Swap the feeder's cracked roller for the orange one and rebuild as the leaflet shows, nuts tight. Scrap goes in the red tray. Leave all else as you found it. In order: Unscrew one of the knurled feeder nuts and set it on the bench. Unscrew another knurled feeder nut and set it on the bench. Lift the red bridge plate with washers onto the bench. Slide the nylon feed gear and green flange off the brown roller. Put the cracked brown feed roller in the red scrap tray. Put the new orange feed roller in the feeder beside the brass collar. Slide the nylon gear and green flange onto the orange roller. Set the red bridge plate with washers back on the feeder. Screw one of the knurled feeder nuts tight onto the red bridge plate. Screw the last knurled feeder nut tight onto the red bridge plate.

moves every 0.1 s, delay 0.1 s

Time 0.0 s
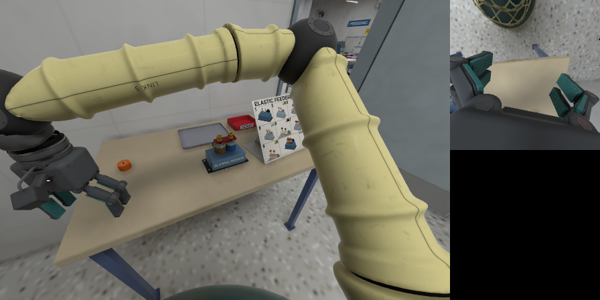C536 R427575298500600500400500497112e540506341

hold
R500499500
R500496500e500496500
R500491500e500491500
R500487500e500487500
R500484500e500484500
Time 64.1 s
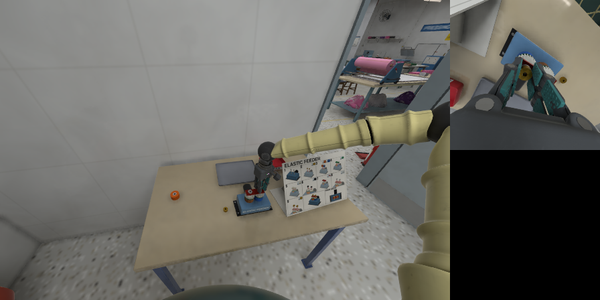C536 R546655382500600501411500454022e636538328

R500500499500500500512
hold
hold
R499499500
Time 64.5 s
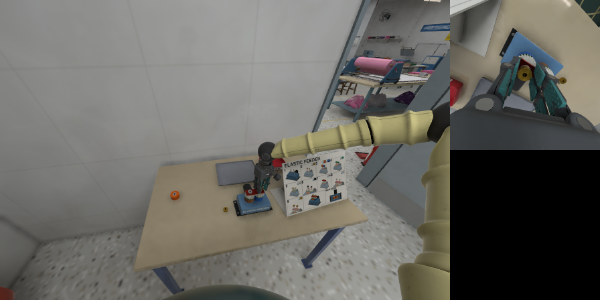C536 R546655382500600501411500454034e636538328

R499499500500505499500
R499500501500524500500
R499500501500542500500
R500499500500549500500
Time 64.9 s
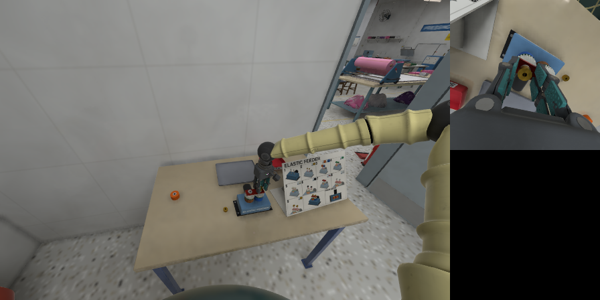C536 R546655383500600500403500478034e635537328

R500499500500550500500
R500500500500550500500
R499499500500550500500
R499500499500550500500
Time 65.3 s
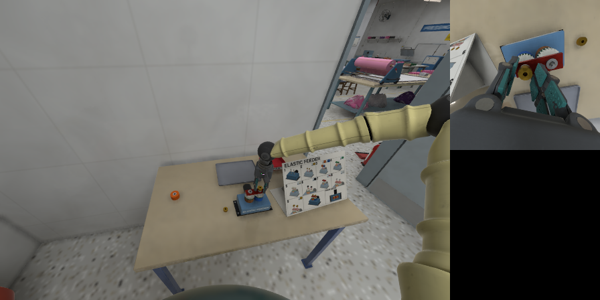C536 R546655383500600500414500551034e632533329

R499500499501549500500
R499499500501550500500
R500499500500550500500
R500500500500550500500
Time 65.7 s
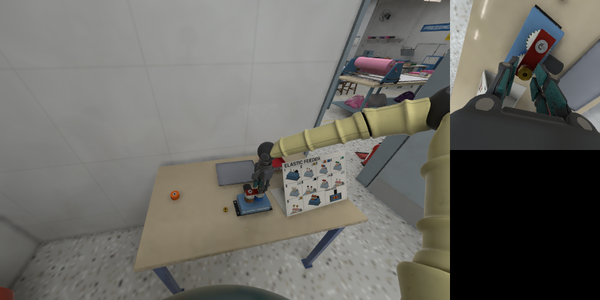C536 R546655383500600501474499596034e629528329

R500500500500552500500
R499499500500552500500e488484500
R499499499500552500500
R499499500501552500500
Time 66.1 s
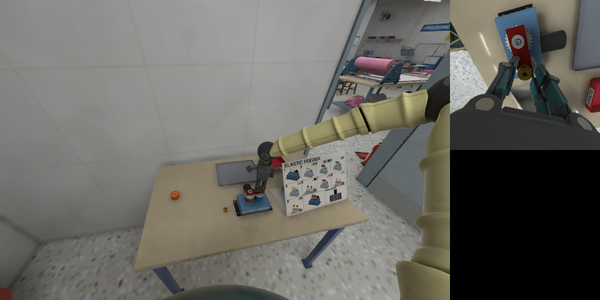C536 R546655383500600500550500587034e623522329

R499500500500553500500
R500500500500553500500e481482501
R500499500500552500500
R499499499500552500500
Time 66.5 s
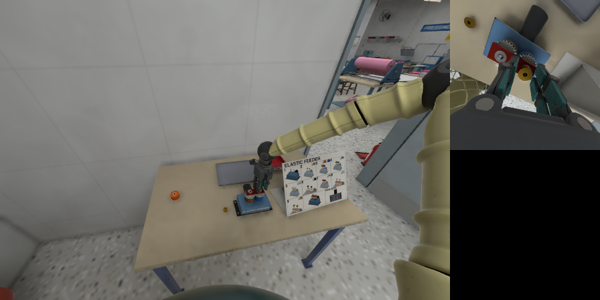C536 R546655383500600500597500524034e615514330

R499499500500553500500
R500500500500553500500e470478501
R500500500500552500500
R499499499500552499500
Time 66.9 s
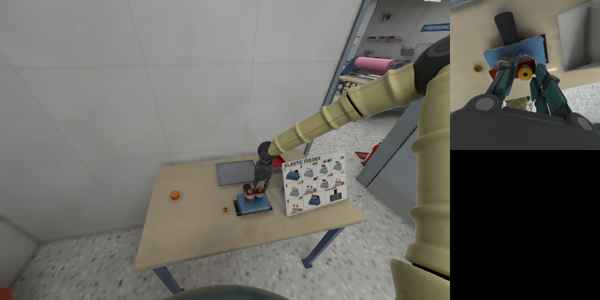C536 R546655383499600500584501446034e603505330

R499499500500552499500
R500499500500552500500
R500500500500552500500
R500500500500538499500
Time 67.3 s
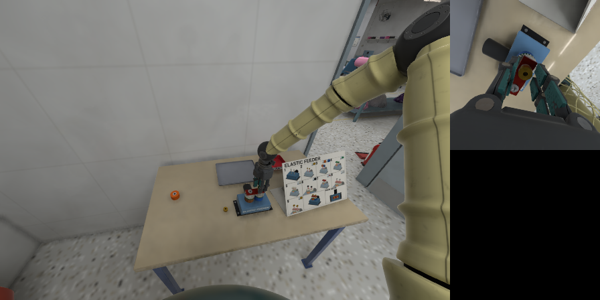C536 R546655383499600500520500402034e588498330

R499499500500517499478
hold
hold
hold
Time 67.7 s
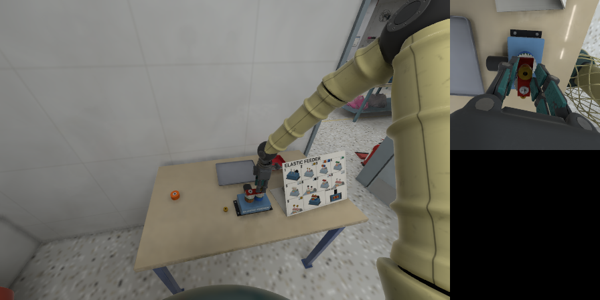C536 R546655383500600500494500400034e585496330

hold
hold
hold
R499500500500486500500
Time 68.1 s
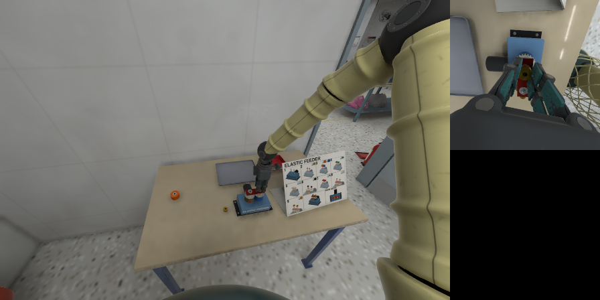C536 R546655383500600500495500400022e585496330

R499500500500464500500
R499500500500451501500
R499500500500447501500e539519500
R499500500500447501500
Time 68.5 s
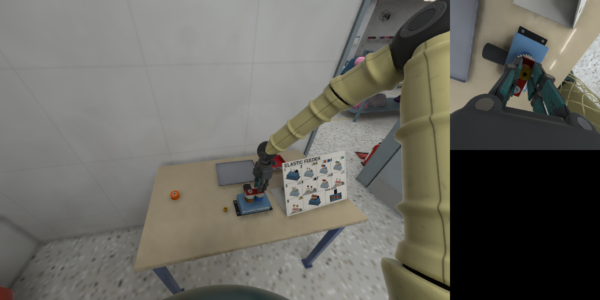C536 R546655383501600500548500412021e597502330

R499500500500447501500
R499500500499447501500
R499500500499447501500e530522499
R499500500500448501500
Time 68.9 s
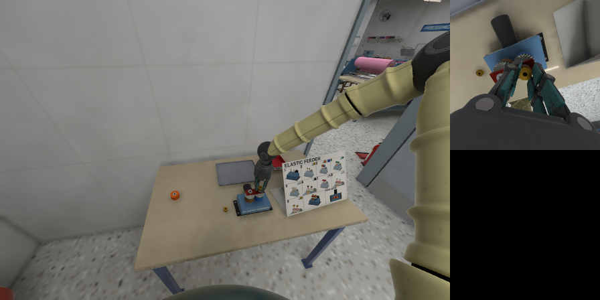C536 R546655383500600500597500474021e611511330

R499500500500448500500
R499500500499447500500
R499500500499447501500
R499500500500448501500
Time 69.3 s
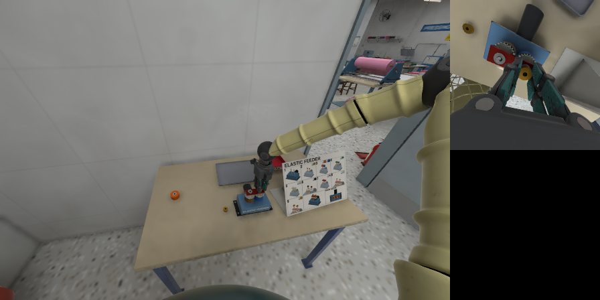C536 R546655383501600500585499552021e621520329

R499500500500448500500
R499500500500447500500
R500500500500447500500
R500500500499448500500
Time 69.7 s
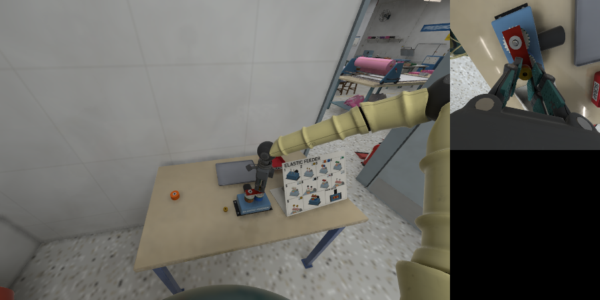C536 R546655383500600501522499598021e627526329

R500500500499449500500
R500500500499450500500
R500500500499450500500
R500500500500450500500
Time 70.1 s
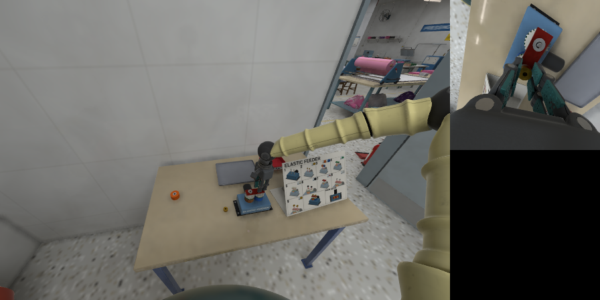C536 R546655383500600501447500585021e632532328

R500500500500450500500
R500500500500450499500
R500500500500450499500
R500500500500450499500
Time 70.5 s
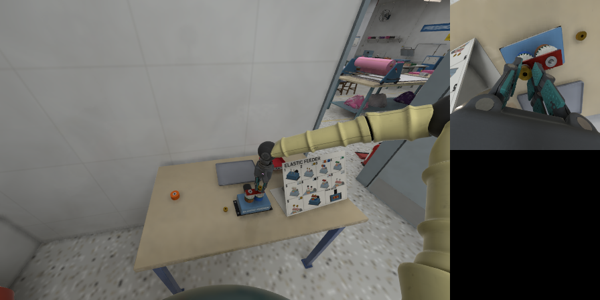C536 R546655383500600501403500524021e635536328

R500500500500450499500
R500500500500455499500
R500500500500474499500
R500500500500492499500
